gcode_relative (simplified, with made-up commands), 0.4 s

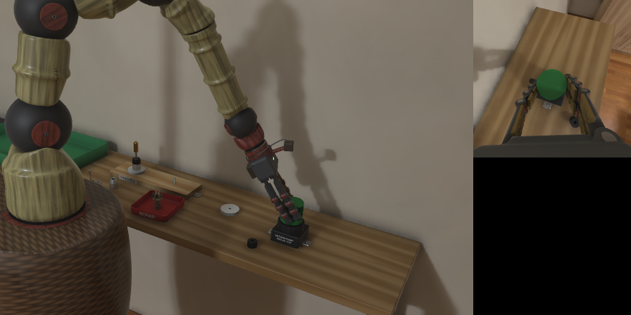R 606 -208 93, 34 -42 -84, -77 -64 0, 57. Camera -360 -995 792, 63 66 -41, 74 -67 5

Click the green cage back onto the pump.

G91 G1 X-1.5 Y0.5 Z-9.5 A0.0 B0.0 C0.0 S48.5
